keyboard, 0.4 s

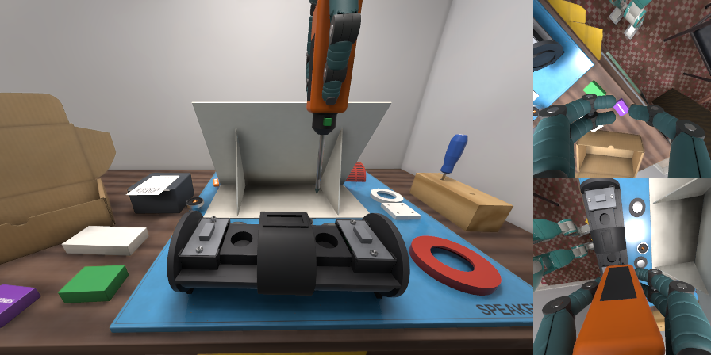R 71 -12 243, 2 100 0, 10 -1 100, 35, tips 0 -29 145, 12 23 146, -12 24 146. L -286 77 91, 0 100 1, -66 1 -75, 15, tips 0 17 129, 12 -15 131, -12 -15 131. Base. Head -9 23. Camera 1075, 0 39 92, 100 0 0

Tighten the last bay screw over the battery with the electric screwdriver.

R> a99 f3 w2 x15
